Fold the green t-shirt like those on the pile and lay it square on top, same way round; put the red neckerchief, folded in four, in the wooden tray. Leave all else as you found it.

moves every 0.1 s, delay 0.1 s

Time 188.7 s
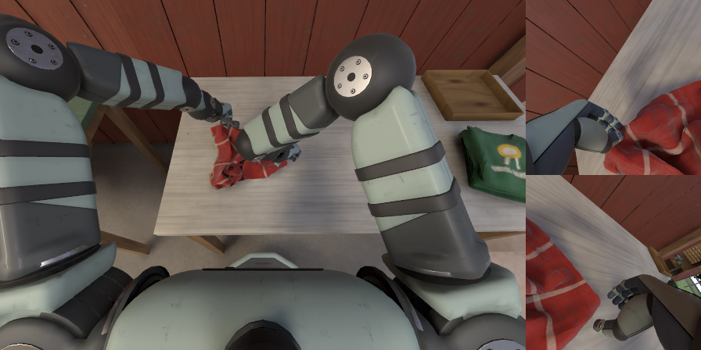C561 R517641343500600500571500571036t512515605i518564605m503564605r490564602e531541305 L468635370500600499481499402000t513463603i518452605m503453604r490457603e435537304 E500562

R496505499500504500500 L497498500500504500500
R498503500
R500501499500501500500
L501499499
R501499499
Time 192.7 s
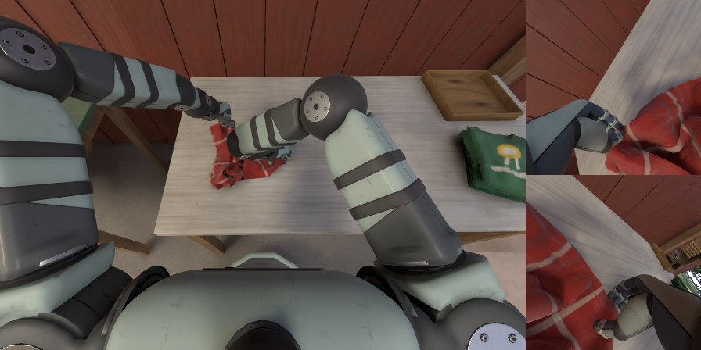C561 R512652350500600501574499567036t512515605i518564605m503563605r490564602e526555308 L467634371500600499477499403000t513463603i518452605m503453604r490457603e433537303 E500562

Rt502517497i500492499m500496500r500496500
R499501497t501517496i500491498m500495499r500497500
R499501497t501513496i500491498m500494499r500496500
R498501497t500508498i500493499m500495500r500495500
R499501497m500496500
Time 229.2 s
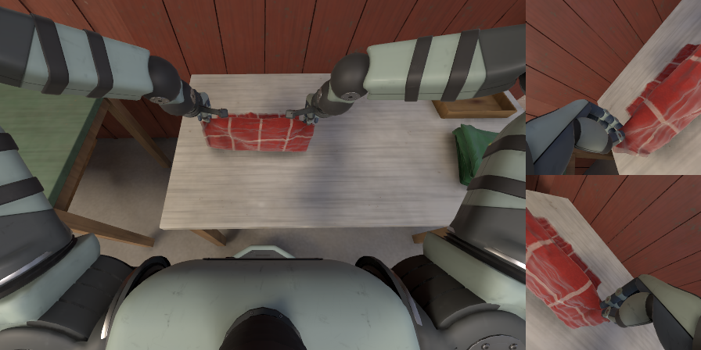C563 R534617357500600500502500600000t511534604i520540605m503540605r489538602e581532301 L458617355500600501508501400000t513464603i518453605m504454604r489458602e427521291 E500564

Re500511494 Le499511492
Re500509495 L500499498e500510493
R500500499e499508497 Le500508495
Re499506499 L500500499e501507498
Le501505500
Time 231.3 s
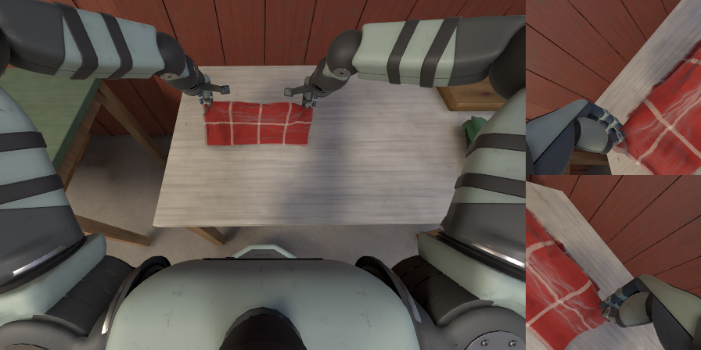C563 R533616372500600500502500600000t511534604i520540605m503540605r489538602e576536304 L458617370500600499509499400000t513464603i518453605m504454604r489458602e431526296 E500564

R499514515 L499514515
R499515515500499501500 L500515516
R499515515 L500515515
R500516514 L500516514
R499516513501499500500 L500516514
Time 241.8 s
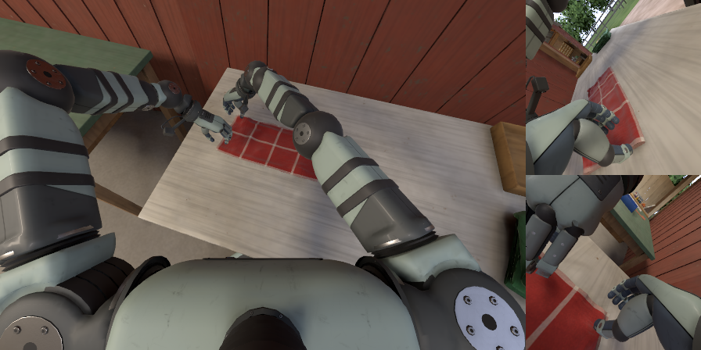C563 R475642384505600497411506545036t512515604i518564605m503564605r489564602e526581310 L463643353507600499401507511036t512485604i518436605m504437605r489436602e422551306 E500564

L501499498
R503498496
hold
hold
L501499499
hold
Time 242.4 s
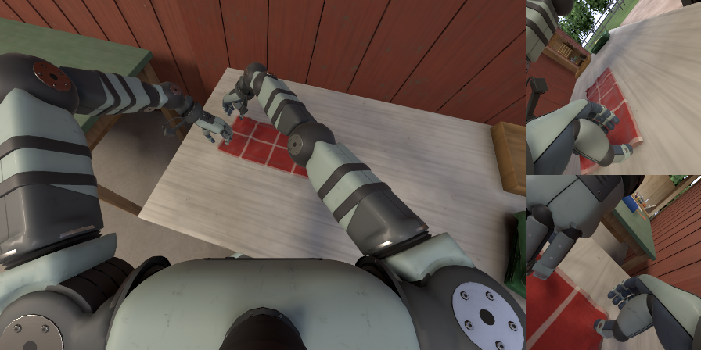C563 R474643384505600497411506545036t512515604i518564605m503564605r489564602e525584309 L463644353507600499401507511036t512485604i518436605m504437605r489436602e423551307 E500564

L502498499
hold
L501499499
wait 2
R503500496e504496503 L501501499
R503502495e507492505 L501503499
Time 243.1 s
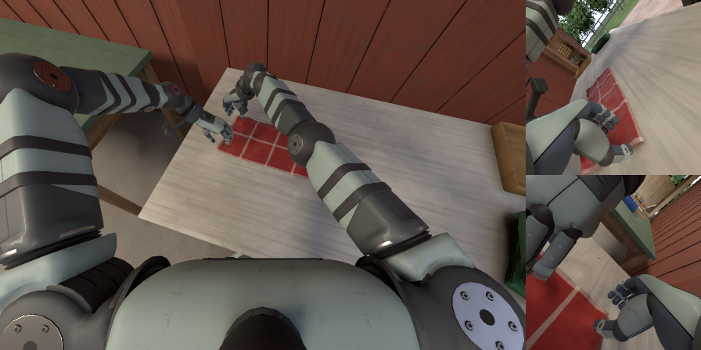C563 R474643384505600497411506545036t512515604i518564605m503564605r489564602e525584309 L463644353507600499401507511036t512485604i518436605m504437605r489436602e423551307 E500564

R504504495501499500500 L502504499
R504505494 L502505498501501500500
R504504494500500501500 L502506498
R504504494 L501506498
R504505495 L501505499
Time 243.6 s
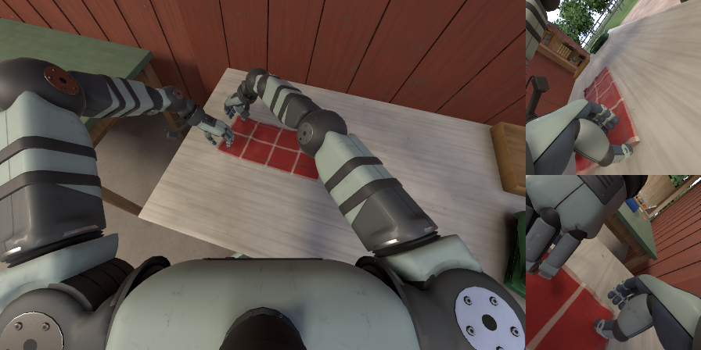C563 R475646383504600498411505545036t512515604i518564605m503564605r489564602e529579312 L463647353507600499401507512036t512485604i518436605m504437605r489436602e423553308 E500564

R504504495 L502504499
R503502496
L501500498
R501499497500499500500
hold
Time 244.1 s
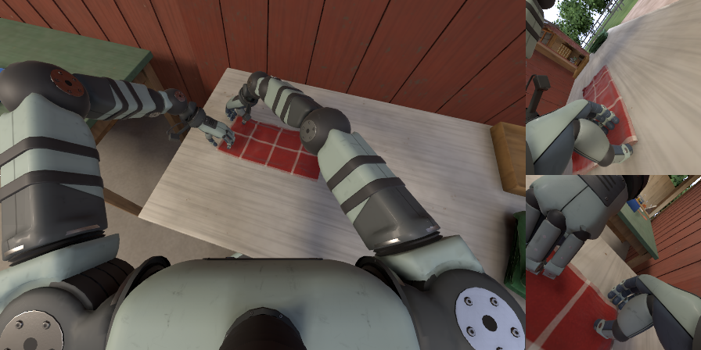C563 R476648382504600498411505545036t512515604i518564605m503564605r489564602e530578312 L464649352507600500401507512036t512485604i518436605m504437605r489436602e423555308 E500564

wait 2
L501499499
hold
R502500497 L501500499
R502501497 L501501499
R502501497 L501502499
R501500497 L501502499
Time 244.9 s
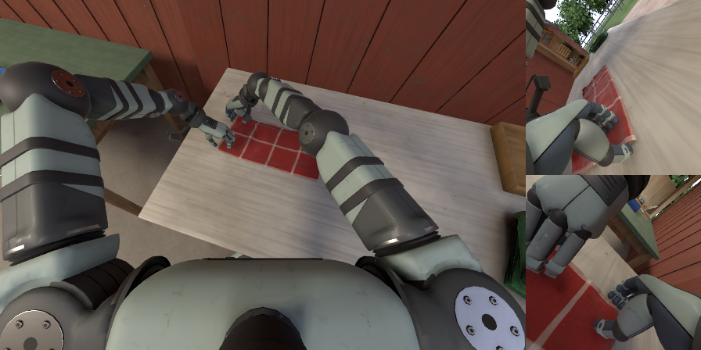C563 R476649382505600498410505544036t512515604i518564605m503564605r489564602e530579312 L464649353507600500401507512036t512485604i518436605m504437605r489436602e423555308 E500564

R502501497 L501501499
R502501497 L501501499
R502502497 L501502499
hold
Ri500500501 Lt501500501
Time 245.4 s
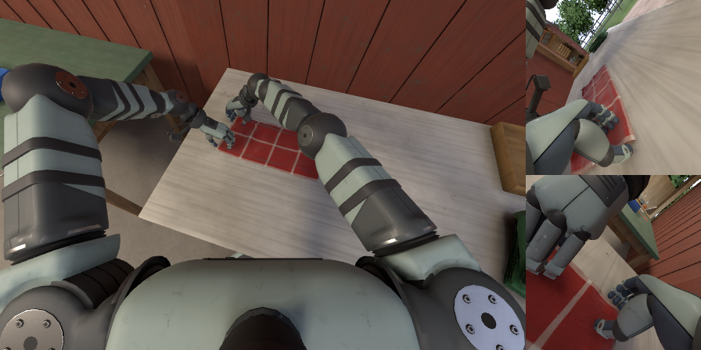C563 R476649383504600498410505544036t512515604i518564605m503564605r489564602e529581312 L464650353507600500401507512036t512485604i518436605m504437605r489436602e424556309 E500564

Rt500502501i500498501m500498501r500498500 L501501499t500498500i500502500m500502500r500502500
R503502496t500503500i500499500m500500501r500496500 L502501498t501496500m500501500
R504502496t501510499i500496500m500498500r500495500 L503502498t501491499i500505500m500502500r500504500
R505502496t501517496i500491498m500495498r500495500 L503501498t501484497i500507499m500503499
R505502495t501517496i500491499m500494499 L504501498t501486498r500505500
R505501495t501513496i500491498m500494499r500497500 L504500499t501486497i500507498m500505499r500505500
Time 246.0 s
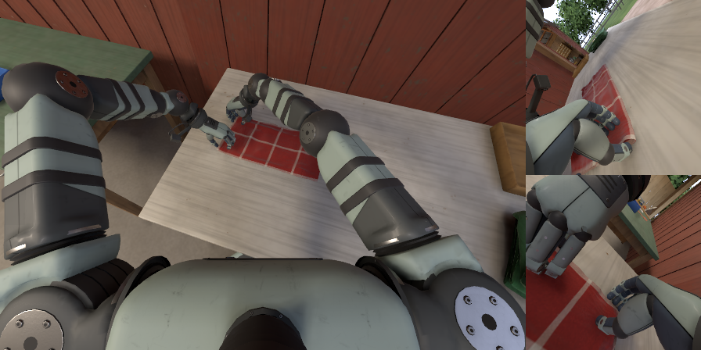C563 R477649382504600498410504544026t513523603i518561605m503562605r489559602e531579313 L464650353507600500401507512027t513480604i518441605m504439605r489439602e424556309 E500564

R505500496t501507498i500494499m500495500r500497500 L503499499t500494499i500504499r500505500
R504500496t500504499i500495499m500496500r500496500 L503499498t501492498i500506499m500505500r500504500
R504500496t500500501i500498500 L503499498t500497500i500503500r500504500
R504500496t500503500i500496500m500496500r500497500 L503499499t499508503i500496502m500499501r500502500
R504500496t500504499r500497500 L503499499t499507503i500498502m500501501r500504500
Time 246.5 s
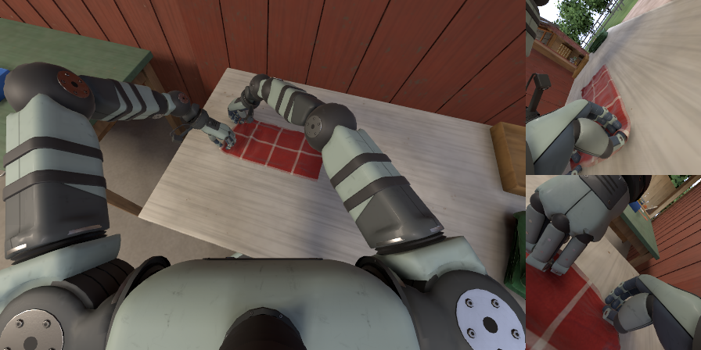C563 R478649381504600498410505544005t514536600i518551603m503555604r489554602e532576313 L466650352507600500401507512006t514465601i518449603m504445604r489446602e425556309 E500564

Rt500505499i499496499m500496500r500497500 L503500499t499505503i500500502m500503501
R503500497t500505499i499496499m500497500r500497500 L503501498t499500501i500504500r500505500
R503501497m500497500r500497500 L503502498t499498501i500505500m500505500r500503500
R504501497t501504499i500496499r500497500 Lt500496500i500506500m500505500r500505500
R504501497i500496499m500498500 L503502499t500496500i500505500m500505500r500505500
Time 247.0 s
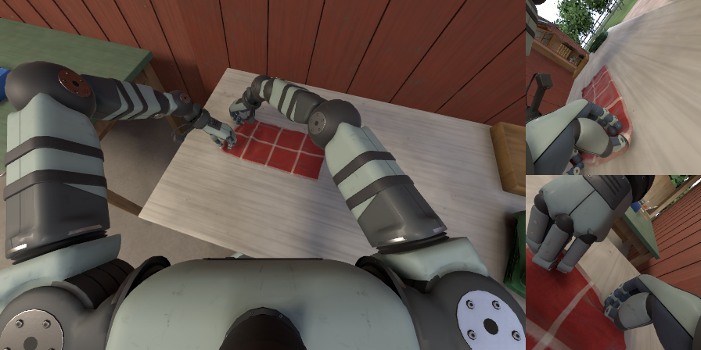C563 R479650381504600498410505544000t513539600i517548603m503550604r489550602e533574314 L467650353507600500401507512009t513471604i518449605m504448605r489451602e425555309 E500564

R504501498t501504499i500495499m500498500r500498500 L503502499t500495500i500506500m500505500r500506500
R503501498r500498500 Lt500496500i500506500m500505500r500506500
Rt501505499i500495499m500498500 Lt500496500i500506499m500505500r500506500
Rt501506498i500494499r500498500 L501502498t500494500i500507498m500506500
Ri500494498m500498499 Lt500498500m500506499
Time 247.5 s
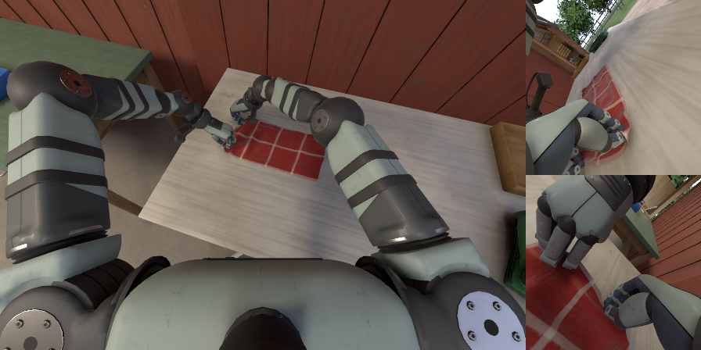C563 R480649381504600498410505544000t513540601i517547604m503547604r489547602e534573315 L467650353507600500401507512000t512467605i518456606m504455606r489459603e425555310 E500564

Rt501507497i500493498m500498499r500498500 Lt500499499m500507499
Rm500498499 L500502499t501489497m500504498
Lt502482494i499508497m500505497
Rr500499500 Lt502476491i498511495m501505496
hold
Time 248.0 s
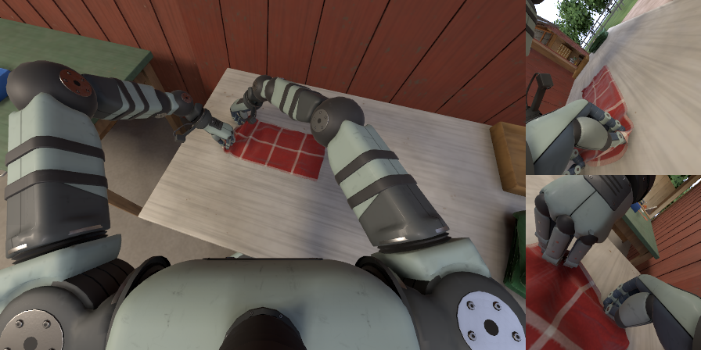C563 R480649381504600498410505544000t513540601i518547604m503546603r489544602e534573315 L468650353507600500401507512000t512467606i519457606m503457606r489461602e425555309 E500564

Lm501507496
hold
Rm500499500
R501500498 L500499498
R501497498 L500496498
R501493498501501501500m500499500 L500493499500499501500
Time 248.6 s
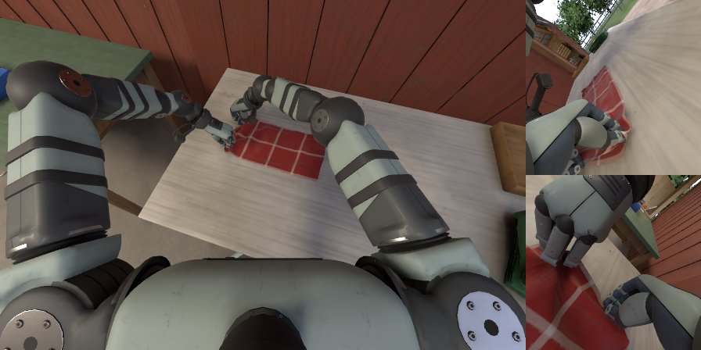C563 R480649381504600498410505544000t513540601i518547604m503545603r489544602e534573314 L468650352507600500401507512000t512465605i516457606m503457606r489461602e425555309 E500564

R501489499t501507497i499493497 L500490499500499502500
R501487499 L501487498
R501486499500499501500t499491504i500502501m500503502 L502486498500501501500
R501490498t500494504i500499501m500499502r500496500 L501490498
R502495498t500497503i500497501m500497501r500495500
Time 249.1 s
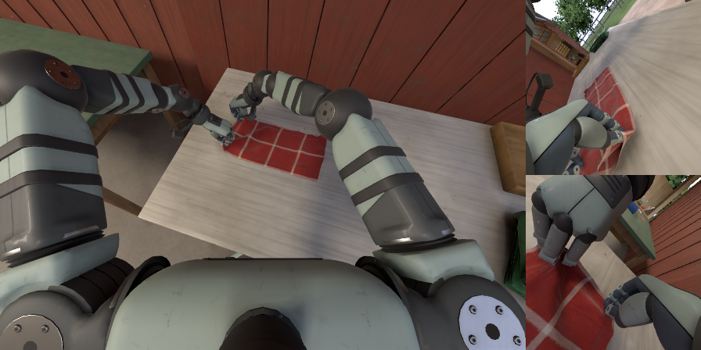C563 R480644381503600498410503544000t513538603i518548605m503546604r489544602e536568315 L468644352505600500401505512000t512465605i516457606m503457606r489461602e426550308 E500564

Rt500502501i500495500m500495500r500495500 L501499499
Rt500502500m500499500r500501500
R501499498t501509497i500495498m500498499
Rt501508497m500498499
Rt500505498i500497499
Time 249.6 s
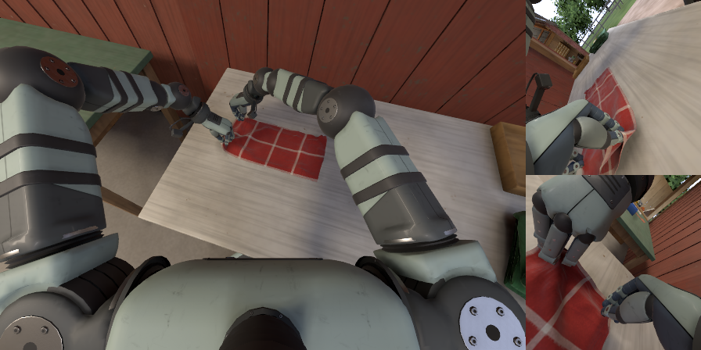C563 R480643381503600498410503544000t512536605i518544606m503543605r489541602e536567314 L468644352505600499401505512000t512465605i516457606m503457606r489461602e426549307 E500564

hold
Rt501503499i499498499m501500500r500501500
R500499498500500499500t500493500i500506500m500509501r500508501
R499498498499499499500t500480501i500519501m499521502r500517501
R498498499499499498500t500476500i501521500m500522501r500524500
R497499499499499498500t500479500i500517500m500514499
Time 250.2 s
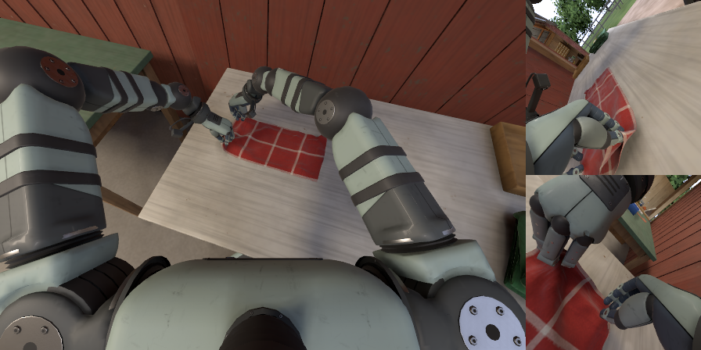C563 R479643381504600497410505543015t512527605i518555606m503555607r489553603e535568314 L468644352505600499401505512000t512465605i516457606m503457606r489461602e426550307 E500564

R497499498499498498500m501509498
R498500498499498497500
R497500497499498497500
R498501497499498497500
R498502497
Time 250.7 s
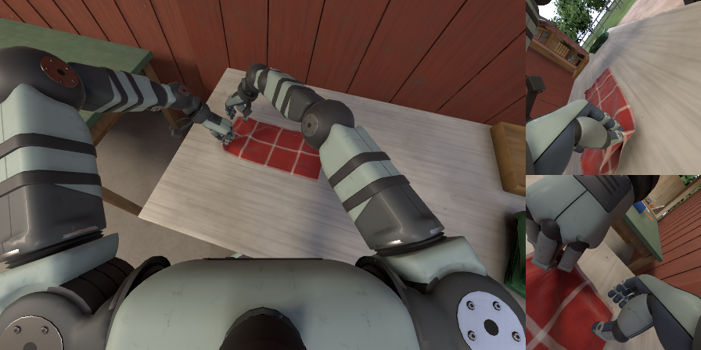C563 R477643381510599495409511540043t512511605i518567606m503567605r489568603e530574313 L468644352505600499401505512000t512465605i516457606m503457606r489461602e426550307 E500564

R498503496499499498500
R499502495
R500501494500499499500e494515497
hold
hold
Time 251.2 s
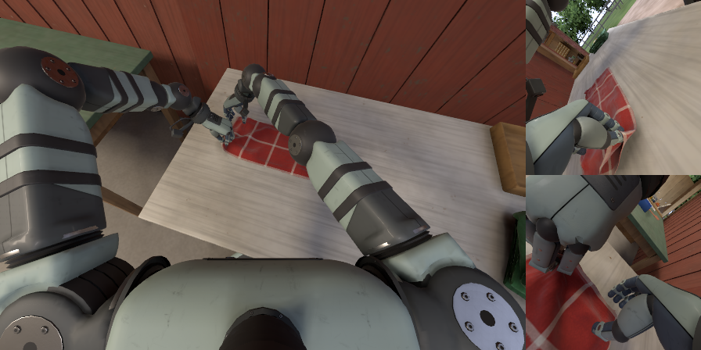C563 R476645380513599494409514538044t512511605i518567606m503568605r489568603e525584310 L468644352505600499401505512000t512465605i516457606m503457606r489461602e426550308 E500564

hold
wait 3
R502500497501500502500e507490505
R503500497502500504500
R504500497503500505500
R503500496503500506500
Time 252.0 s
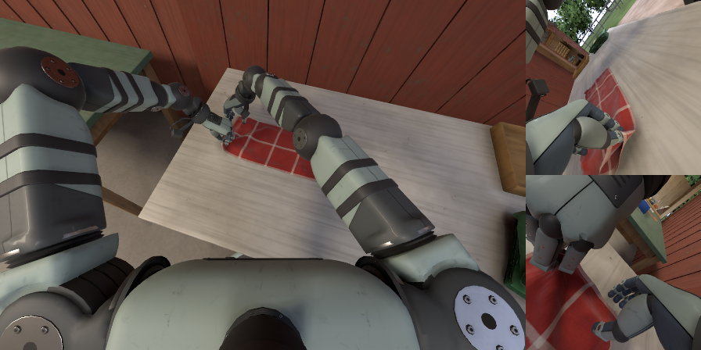C563 R476645380510599496408511538044t512511605i518567606m503568605r489568603e528578312 L468644352505600499401505512000t512465605i516457606m503457606r489461602e426550308 E500564

R502502496503500507500
R503503497503500507500
R503504497502500506500
R502504497502500505500
R502503497
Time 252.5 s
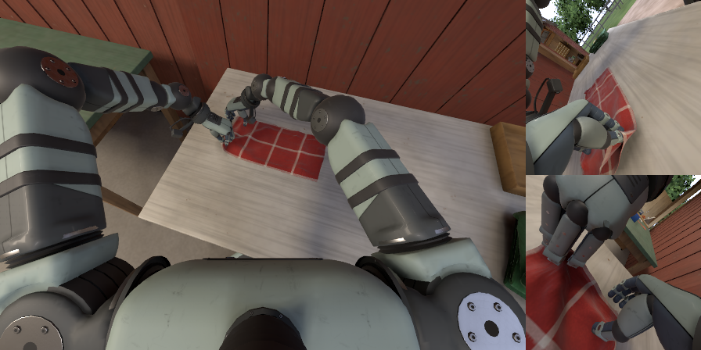C563 R476647380499600501408498539044t512511605i518567606m503568605r489568603e535572314 L468644352505600499401505512000t512465605i516457606m503457606r489461602e426550307 E500564

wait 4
R502499498
hold
R502498498
hold
hold
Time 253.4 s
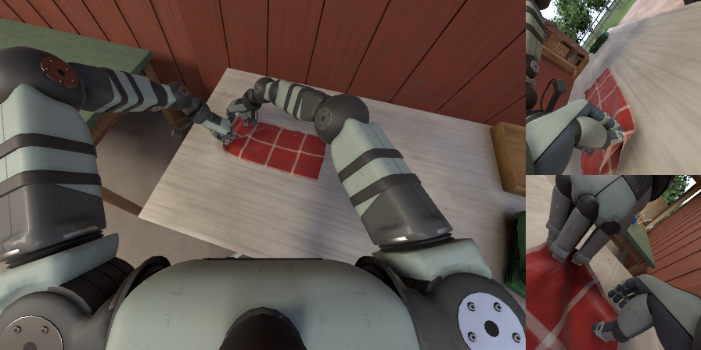C563 R477648379496600502408496539044t512511605i518567606m503568605r489568603e536572315 L468644352505600499401505512000t512465605i516457606m503457606r489461602e426550307 E500564

hold
R501500498
R501501498
R501501498
R501501498
R501501498
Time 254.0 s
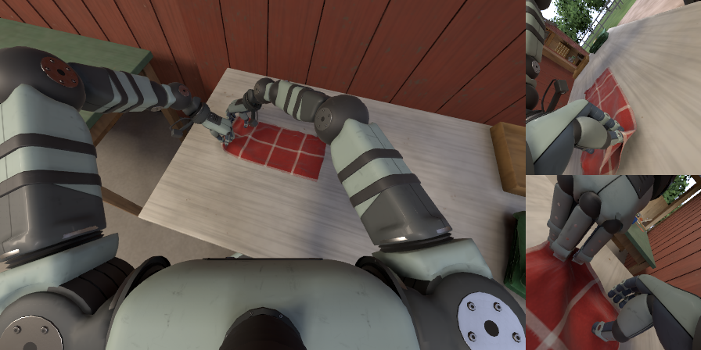C563 R477649379496600502408496539044t512511605i518567606m503568605r489568603e536573315 L468644352505600499401505512000t512465605i516457606m503457606r489461602e426550308 E500564

R501501498
R502502498
hold
Rt501502500i500499500r500498500
R502502498t501508499i500496499m500499500r500494500
R503502497t501515498i499492499m500497500
R504501497t501519497i499490499m500495500
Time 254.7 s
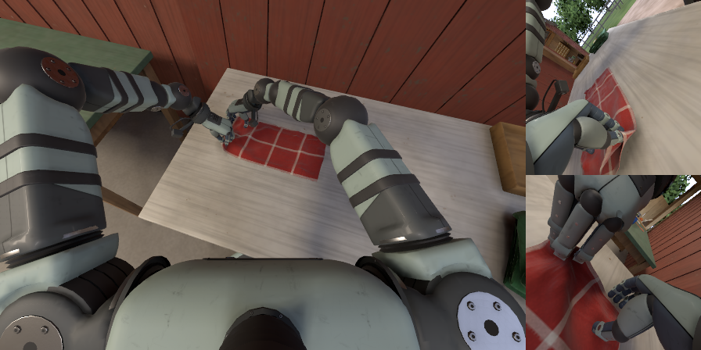C563 R477649380497600502408496538042t512512604i518566606m503568605r489566603e536573315 L468644352505600499401505512000t512465605i516457606m503457606r489461602e426550308 E500564

R503501497t501516497i500491498m500494499r500497500
R503501498t501512497i500492498m500494499r500495500
R503501497t501508498i500493498m500494499r500494500
R504500497i500495500m500495500
R503500497m500496500r500496500
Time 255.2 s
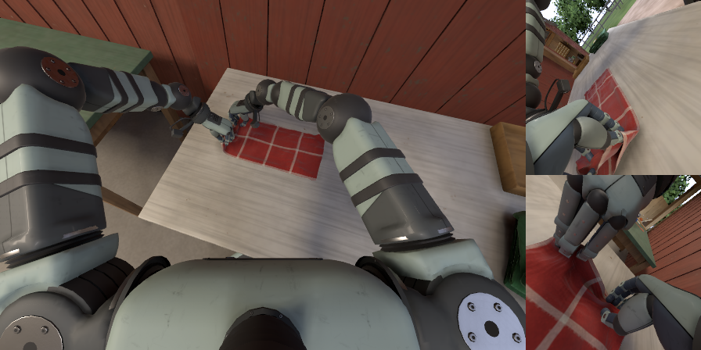C563 R478650379496600502408496539012t514532601i517553603m504560604r489558603e537572315 L468644352505600499401505512000t512465605i516457606m503457606r489461602e426550308 E500564

Rt500499501i500499501r500497500
Rt499497502i500501501m500498501r500497500
Rt499495503r500497500
Rt499495502i500502501
Rt499495502r500497500
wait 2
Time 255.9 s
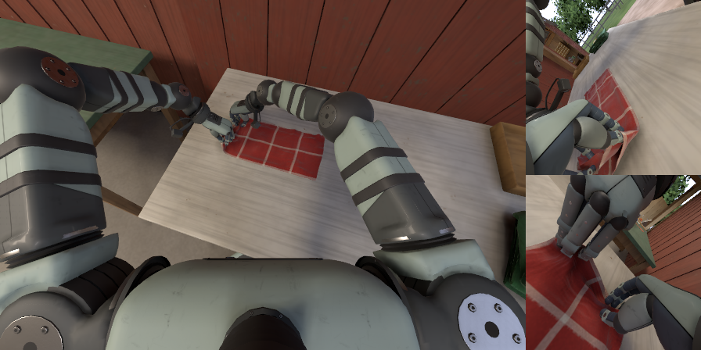C563 R479649379496600502408496538011t513530603i517552604m504556605r489551603e538571315 L468644352505600499401505512000t512465605i516457606m503457606r489461602e426550308 E500564

Rt500496501
hold
Ri500502500
R502501498t499496501r500501500
R503501498i500501501r500503500
Ri500502501m500501500
R503502497t500503500i500499500m500499500r500500499
R503502497t501510497i500495498m500497499r500498500
R503501498t501514495i500492497m500495498
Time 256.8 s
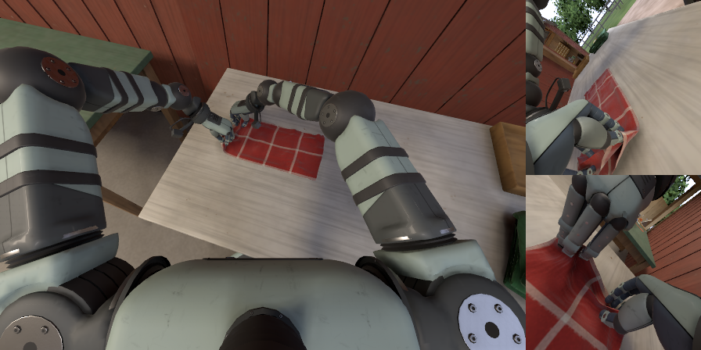C563 R479649379496600502408496539012t513530603i517553605m504556605r489552602e538571315 L468644352505600499401505512000t512465605i516457606m503457606r489461602e426550308 E500564

R503501498
R503500498t501507498i500495499m500497500r500499500
R503500498
R503500498r500499500
Rt501507497i500494498m500498499r500498500
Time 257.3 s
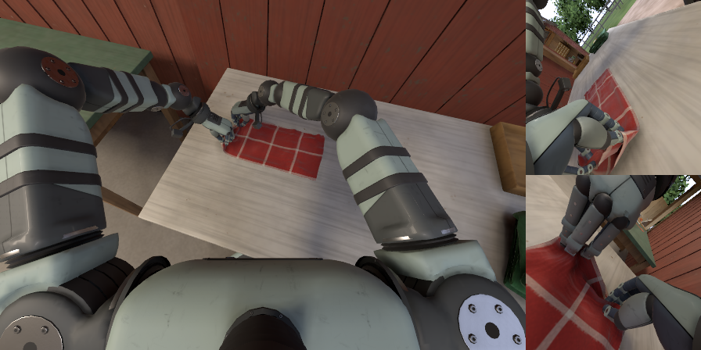C563 R480649378496600502408496538000t514538601i518549604m504552604r489550602e538570315 L468644352505600499401505512000t512465605i516457606m503457606r489461602e426550308 E500564

R502501498i499493498m500497499r500497500
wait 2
Ri500493498m500498500
hold
Rt501508497
hold
Rm500498499
R501499498i500493498r500499500 L501498499
R501496498m500497499 L501497499
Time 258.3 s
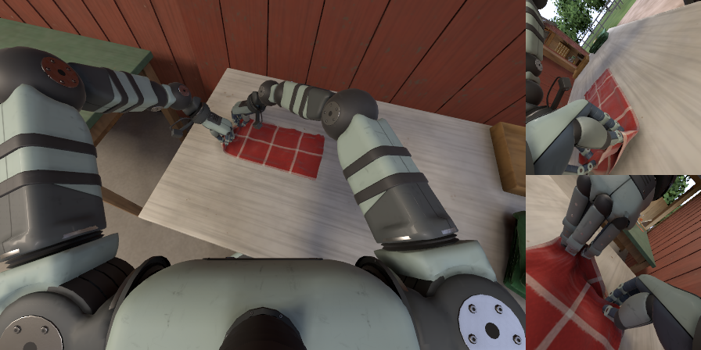C563 R480649378496600502408496538000t514538602i518549604m503550604r489547602e539570315 L468644352505600499401505512000t512465605i516457606m503457606r489461602e426550308 E500564

R501493499 L501496499
R502489499t501509496i499492497 L500495498500499501500
R502487499500500499500 L501494498
R501487499 L502493499
R501488499 L502493499500501500500
